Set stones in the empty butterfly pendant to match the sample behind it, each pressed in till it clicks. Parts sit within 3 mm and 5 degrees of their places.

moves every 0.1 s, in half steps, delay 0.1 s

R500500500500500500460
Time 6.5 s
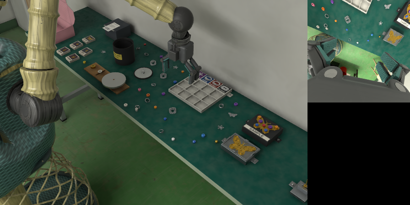C542 R517702514501600500575499434112e409597545

R497506503500500500460
R497516505500500500460
R493536511500506500460
R488556517500514500460
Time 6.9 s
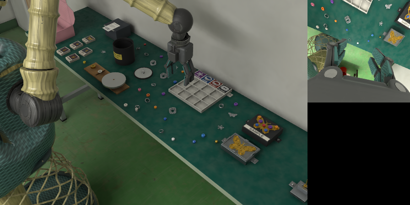C542 R515708516500600500573499432055e410598546

R486570521500522500466e516526541
R485574525500530500500
R485576525500534500500
R485576523500534500500e521534545
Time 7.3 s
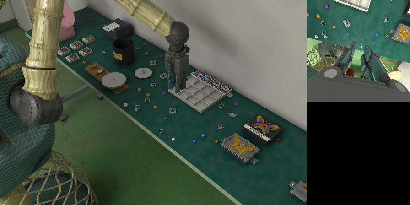C542 R513723521500600499558499419024e414604555

R485576523500532500500e521536545
R486574524500532500500e521536542
R483576524500534500500e523524522
R483576524502534499500e528512503
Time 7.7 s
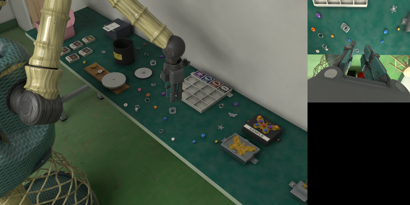C542 R510740526500600499536499407024e419611563

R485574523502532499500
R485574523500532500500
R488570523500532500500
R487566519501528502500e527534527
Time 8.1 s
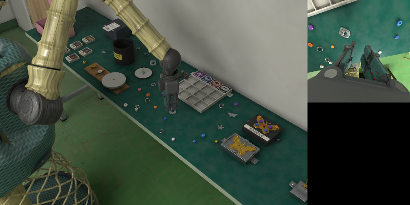C542 R506758531500600499508499400024e426617568

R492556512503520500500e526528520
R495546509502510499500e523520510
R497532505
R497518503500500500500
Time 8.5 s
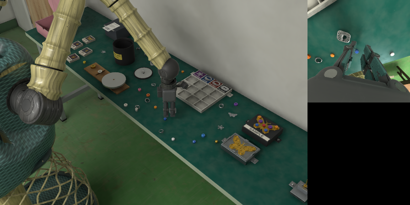C542 R505767533500600500501500400024e431622571

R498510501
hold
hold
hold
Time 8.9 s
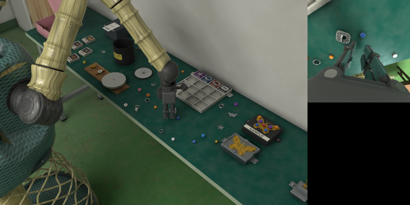C542 R505768533500600500502500400024e432623571

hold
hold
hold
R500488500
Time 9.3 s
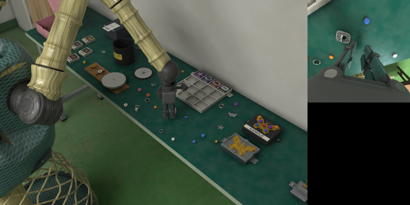C542 R505768533500600500502500400024e432623571

R504480499
R521478501
R540482501
R552492501
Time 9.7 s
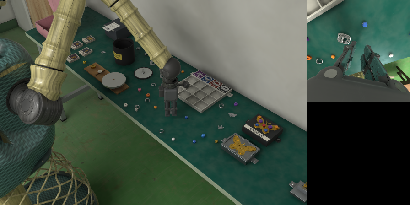C542 R510764533500600500502500400024e432622570

R555504502e537522504
R542514502
R527520501
R513518500
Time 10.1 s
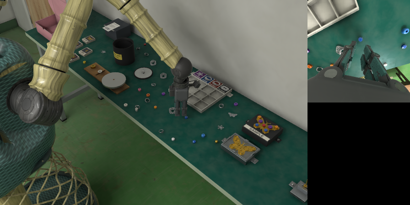C542 R519767533499600500502500400024e440627571

R506512501
R500506500
hold
hold
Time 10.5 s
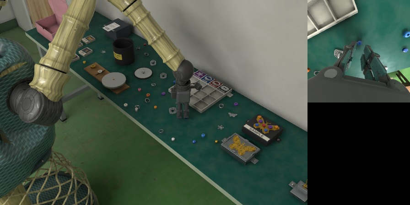C542 R520769533500600500502500400024e441627570

hold
hold
R501488502
R506476501
R520476502
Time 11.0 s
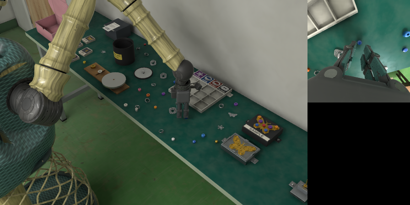C542 R520767533500600500502500400024e440626570

R537486504
R539506504e522522505
R531520503e526526507
R517520502e521516501
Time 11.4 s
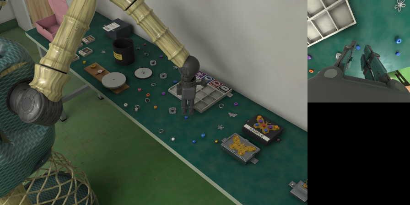C542 R527766534500600500502500400024e444630571

R506514501e512506498
Re504502499
hold
hold
